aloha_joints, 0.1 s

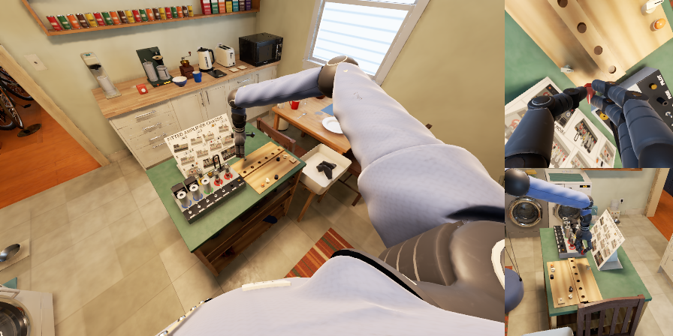R joints 91 26 -115 77 -65 6 -19, 901 -172 977, 1 0 -100, -95 31 -1, 5, tips 0 -14 176, 15 14 178, -15 13 178. Torso joints 904. Base. Head -17 49. Camera 150 -13 1720, 62 -20 -76, -29 -96 1
[1.595, 0.455, -2.004, 1.350, -1.140, 0.101, -0.337, 0.03, 0.000, -0.014, 0.176, 0.015, 0.014, 0.178, -0.015, 0.013, 0.178, 0.904, 0.000, 0.000, 0.000, -0.294, 0.847]

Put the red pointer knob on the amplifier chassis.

[1.660, 0.474, -1.968, 1.399, -1.214, 0.135, -0.308, 0.00, 0.000, 0.008, 0.164, 0.015, -0.004, 0.170, -0.015, -0.004, 0.169, 0.904, 0.000, 0.000, 0.000, -0.294, 0.847]
